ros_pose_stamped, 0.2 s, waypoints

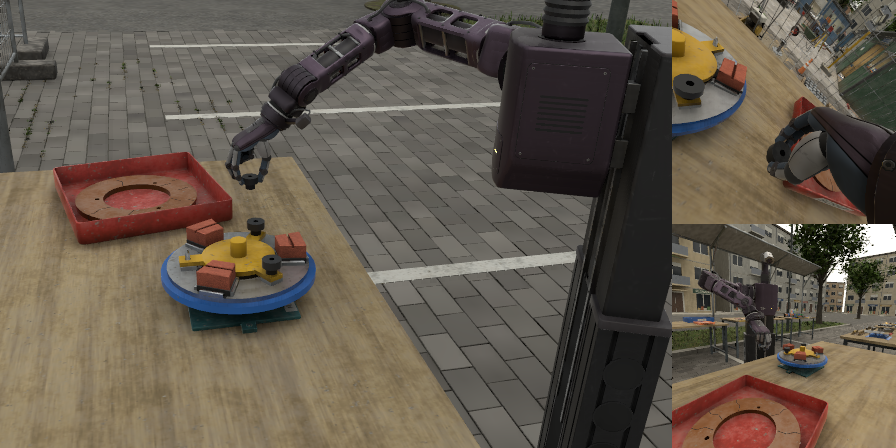R 571 -148 138, 0 0 -100, 91 42 0, 23, tips 13 21 104, 20 56 105, 5 57 105, -9 34 48, -18 35 44. Base. Camera 200 1108 651, 14 -90 -42, -98 -17 4
pose: {position: {x: 0.5711, y: -0.1481, z: 0.1375}, orientation: {x: 0.536, y: 0.844, z: 0.001, w: 0.001}}
gripper: {position: 0.0234}
thumb: {thumb_x: 0.0126, thumb_y: 0.0207, thumb_z: 0.1043}
index: {index_x: 0.0198, index_y: 0.0562, index_z: 0.1053}
middle: {middle_x: 0.0049, middle_y: 0.0572, middle_z: 0.1050}
ring: {ring_x: -0.0087, ring_y: 0.0344, ring_z: 0.0482}
little: {little_x: -0.0180, little_y: 0.0346, little_z: 0.0436}
base: {forward: 0.0000, left: 0.0000, turn_left: 0.000}

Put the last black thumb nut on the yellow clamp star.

pose: {position: {x: 0.5782, y: -0.0960, z: 0.1489}, orientation: {x: 0.503, y: 0.864, z: 0.001, w: 0.000}}
gripper: {position: 0.0085}
thumb: {thumb_x: 0.0142, thumb_y: 0.0374, thumb_z: 0.0994}
index: {index_x: 0.0190, index_y: 0.0471, index_z: 0.1034}
middle: {middle_x: 0.0054, middle_y: 0.0487, middle_z: 0.1020}
ring: {ring_x: -0.0086, ring_y: 0.0354, ring_z: 0.0472}
little: {little_x: -0.0179, little_y: 0.0351, little_z: 0.0430}
base: {forward: 0.0001, left: 0.0000, turn_left: 0.000}
